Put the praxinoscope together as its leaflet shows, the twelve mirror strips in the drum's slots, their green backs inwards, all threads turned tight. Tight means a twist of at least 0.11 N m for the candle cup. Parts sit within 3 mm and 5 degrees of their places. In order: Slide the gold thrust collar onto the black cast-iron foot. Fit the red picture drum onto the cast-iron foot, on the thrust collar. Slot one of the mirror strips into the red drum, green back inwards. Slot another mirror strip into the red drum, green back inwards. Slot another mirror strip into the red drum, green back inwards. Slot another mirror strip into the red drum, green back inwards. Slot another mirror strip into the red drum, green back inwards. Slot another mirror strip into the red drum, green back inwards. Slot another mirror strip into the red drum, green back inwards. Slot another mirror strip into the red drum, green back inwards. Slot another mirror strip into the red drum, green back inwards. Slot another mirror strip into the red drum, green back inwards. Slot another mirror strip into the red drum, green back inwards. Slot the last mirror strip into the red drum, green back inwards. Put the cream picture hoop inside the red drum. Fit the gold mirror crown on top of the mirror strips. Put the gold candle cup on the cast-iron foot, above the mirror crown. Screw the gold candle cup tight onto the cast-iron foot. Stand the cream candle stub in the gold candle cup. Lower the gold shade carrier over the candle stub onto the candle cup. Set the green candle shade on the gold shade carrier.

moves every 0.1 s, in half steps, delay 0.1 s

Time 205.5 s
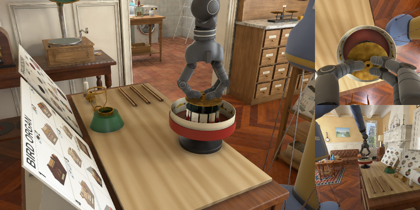C525 R532581438505600501599495511011t500481658i515516660m485514660e530435530

hold
hold
hold
hold
R502510498
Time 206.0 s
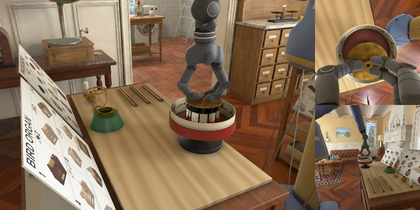C525 R532582438505600501599495511011t500481658i515516660m485514660e530435530

R502522498500500502500
R502526498
R502526500t500508497i500492497m500493497
R502528500
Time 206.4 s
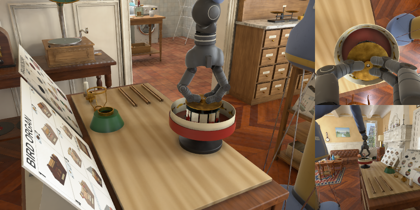C525 R532584438504600500599496511011t500481657i515516659m485514659e529437530

hold
hold
hold
Rt500505497i500494497m500495497
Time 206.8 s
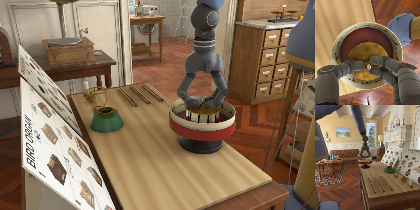C525 R532588438504600501599496511011t500482658i515516660m485515660e529439529

Rt500502499i500498499m500498499
Rt500499500i500501500m500501500
Rt500498500i500502500m500502500
Rt500497500i500504500m500504500
Rt500496500i500505500m500505500
Rt500488502i500512500m500514500
